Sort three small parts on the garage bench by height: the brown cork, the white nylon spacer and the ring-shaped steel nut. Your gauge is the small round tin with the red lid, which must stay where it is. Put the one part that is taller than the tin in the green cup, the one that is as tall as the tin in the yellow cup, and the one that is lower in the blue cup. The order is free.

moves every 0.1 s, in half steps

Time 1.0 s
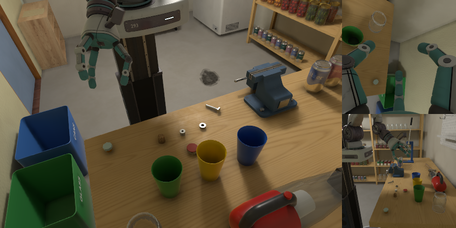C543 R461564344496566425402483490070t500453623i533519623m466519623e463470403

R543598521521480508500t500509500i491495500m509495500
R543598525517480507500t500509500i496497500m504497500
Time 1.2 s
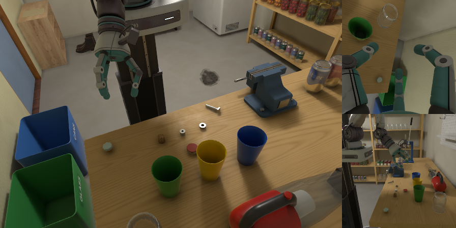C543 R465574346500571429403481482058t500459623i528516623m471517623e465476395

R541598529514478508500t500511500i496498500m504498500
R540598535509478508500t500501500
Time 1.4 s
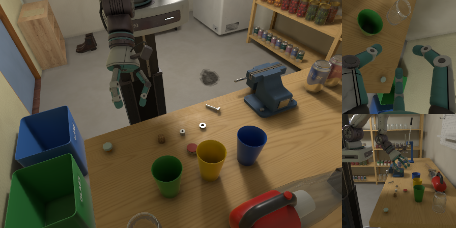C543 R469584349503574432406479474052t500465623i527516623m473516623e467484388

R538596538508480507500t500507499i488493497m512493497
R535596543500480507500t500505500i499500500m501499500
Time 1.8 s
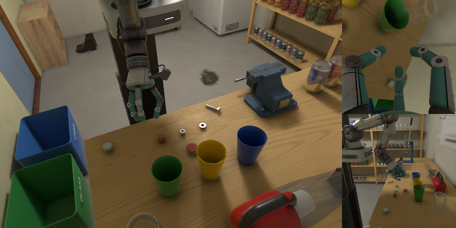C543 R477604358509573432412474461044t500469623i524514623m476514623e473507375

R527590562490480506500t500501500i503501500m497501500
R523586567490480506500i502501500m498501500
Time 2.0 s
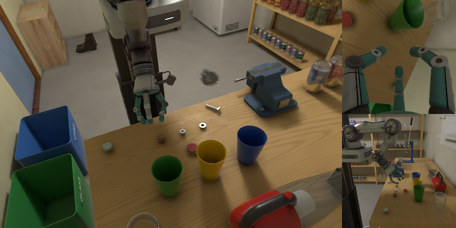C543 R479611363511571431414471457042t500470623i523513623m477513623e477523372

R519580574490480506500
R512572574490480506500
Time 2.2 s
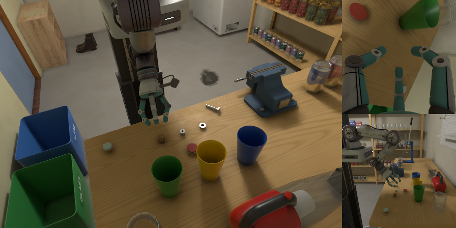C543 R481621372515569429419467451045t500470623i525515623m475515623e480538373

R509562572490482506500
R505548563495486504500
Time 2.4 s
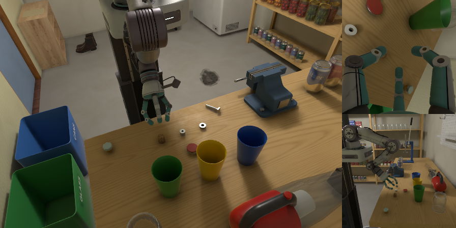C543 R482627379518566428423464447046t500470623i526515623m475515623e482552376

R502534552504490505500
R499520534509494505500
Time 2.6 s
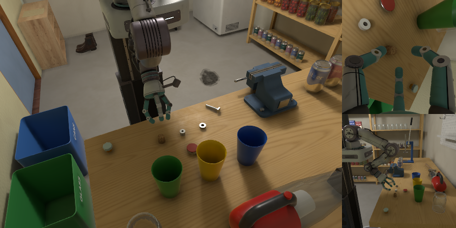C543 R483631384520568430425464444046t500470623i526515623m475515623e483559379

hold
hold
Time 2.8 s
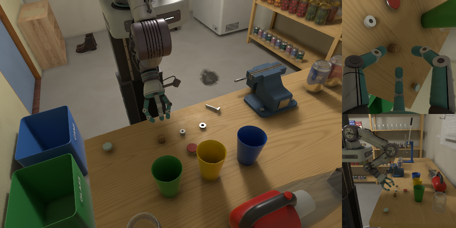C543 R483631385519570431426464443046t500470623i526515623m475515623e484560379

R498500499500500500500
hold
R499506495
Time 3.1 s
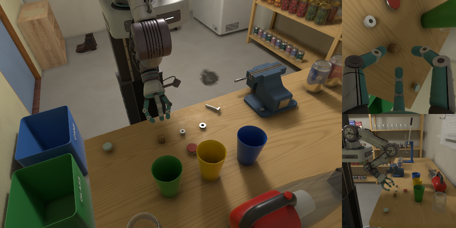C543 R483631385519569431426464443046t500470623i526515623m475515623e484560379

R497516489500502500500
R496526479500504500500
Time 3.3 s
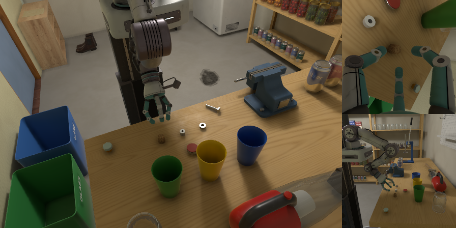C543 R483632384519569431426464443046t500470623i526515623m475515623e483560379

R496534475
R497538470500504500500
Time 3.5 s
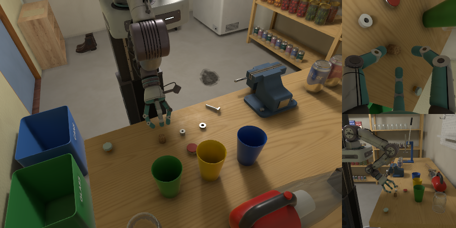C543 R482635382518569430425464444046t500470623i526515623m474515623e483560379

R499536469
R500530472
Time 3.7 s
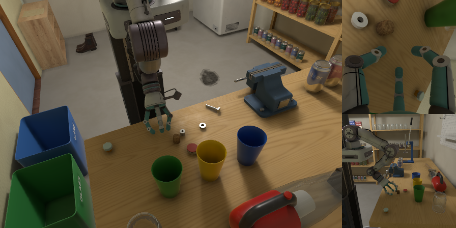C543 R482640378517569430425464445046t500470623i526515623m474515623e482560379

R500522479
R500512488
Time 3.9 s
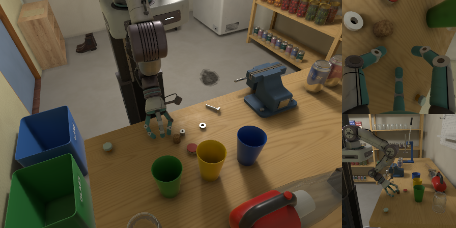C543 R483642375517569430425463445046t500470623i526515623m474515623e481560379

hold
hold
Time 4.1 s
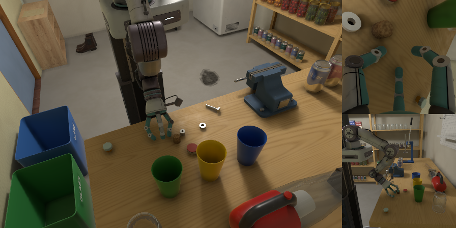C543 R483643375517569430425463445046t500470623i526515623m474515623e481560379

hold
R498500499
hold
R503494506501498498500t500502499i497498499m503498499
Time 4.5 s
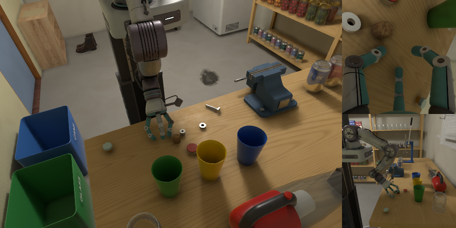C543 R483643375517569430425464445046t500470623i526515623m475515623e482560379

R511484518501494498500t500508498i490494497m510494497
R524472530500486500500t500503499i495497499m505497499
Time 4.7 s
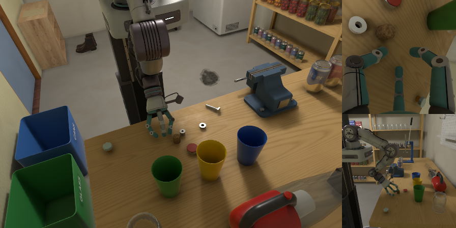C543 R484642376519570431425464444040t500473622i523513622m477513622e483560379

R533462538500480500500t500508498i490494497m510494497
R536464530500480500500t500497502i505503502m495503502
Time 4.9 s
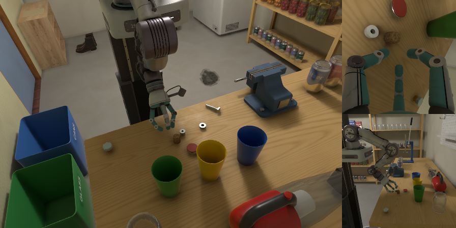C543 R487638380523570432429464439031t500475621i519511621m481511621e487559380

R532474509500486500500
R521486496498492499500t500495502
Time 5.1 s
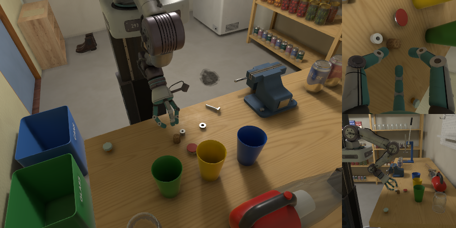C543 R492635381527570434433464435038t500473623i522513623m478513623e491557381

R509494496
hold
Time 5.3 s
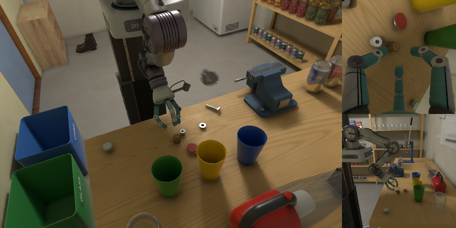C543 R493634381528569434434464434042t500472623i524514623m476514623e492556381

hold
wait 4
R496500500
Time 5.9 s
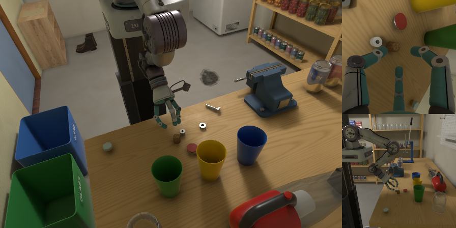C543 R493634381528569434434464434042t500472623i524514623m476514623e492556381

hold
hold
R498500499
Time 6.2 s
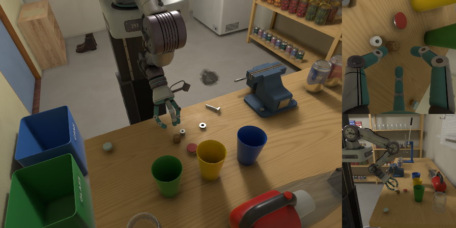C543 R492635381528569433434464435042t500472623i524514623m476514623e492556381

R502510492501500498500
R507520483502502497500
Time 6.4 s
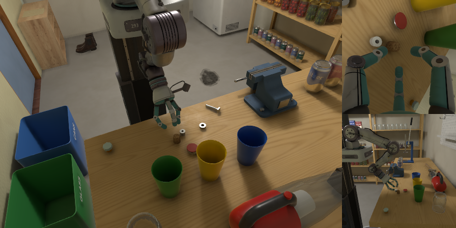C543 R493635380528569434433464435042t500472623i524514623m476514623e492556381

R512528475503504495500
R513530470503506495500
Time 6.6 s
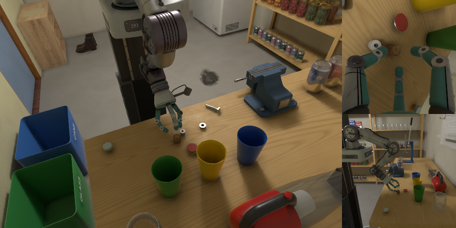C543 R494638378528569434432466435042t500472623i524514623m476514623e492556381

R511526474503504495500
R507520481502504497500
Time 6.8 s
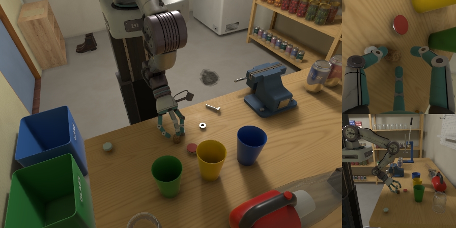C543 R495641375528570434430467436042t500472623i524514623m476514623e493556381

R503510490
hold
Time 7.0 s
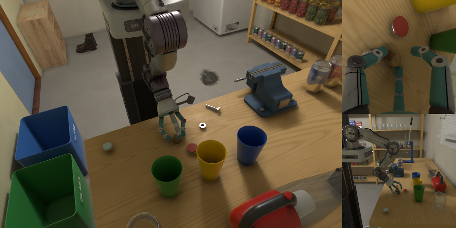C543 R496642374528570434430468437042t500472623i524514623m476514623e493557381

hold
R497500501
Rt500506500i495497500m505497500
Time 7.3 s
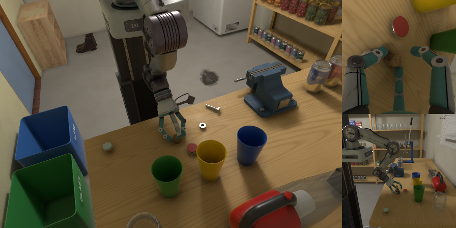C543 R496642374528570434430468437042t500472623i524514623m476514623e493557381

Rt500512500i490494500m510494500
R498502499t500512500i490494500m510494500
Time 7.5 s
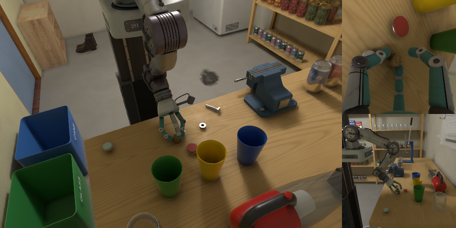C543 R496643374528570434430468437029t500480623i519511623m481511623e493557381

R498504499t500506500i492495500m508495500
Rt500503498i496498498m505497498
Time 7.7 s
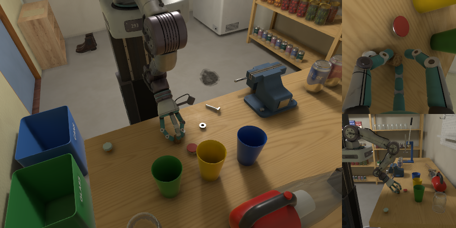C543 R496643373528570434430468437022t500482624i514508623m484509624e492557381

R497502501t500506496i494496496m508495495
Rt500510495i492495495m510494494
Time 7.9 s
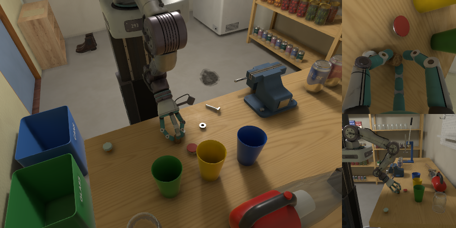C543 R496643374528570434430468437019t500482623i511507621m485509623e492557381

hold
Rt500510496m510494495
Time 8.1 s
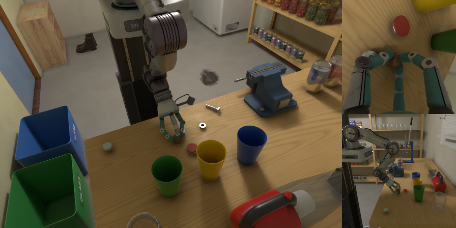C543 R496643374528570434430468437016t500483622i508504619m485509622e492557381

hold
hold
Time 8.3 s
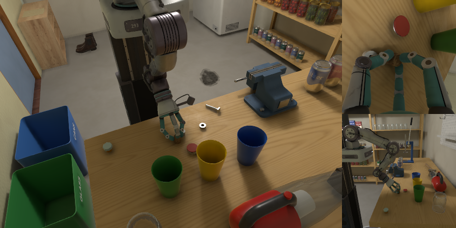C543 R496643374528570434430468437015t500483622i507504619m485509622e492557381

R497484494
R497464485500502500500
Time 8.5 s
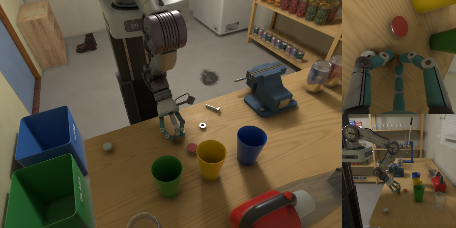C543 R496641373528570434429468437015t500483622i507504619m485509622e492556381

R497440473497504501500
R494424462497504501500
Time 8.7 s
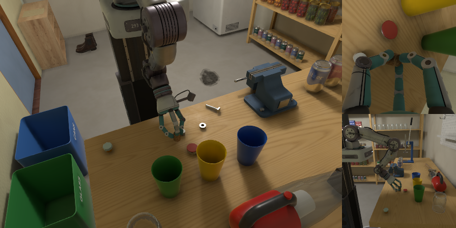C543 R496637371527569433429468437015t500483622i507504619m485509622e492551379

R493414449497506501500
R494412439497506501500
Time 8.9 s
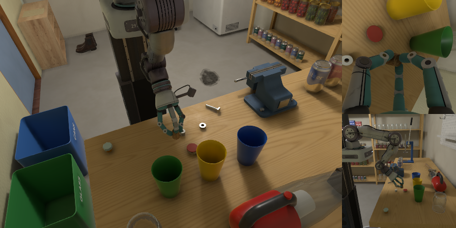C543 R495626364525569432428467440015t500483622i507504619m485509622e491541376

R491420428497508501500
R490432418496508502500
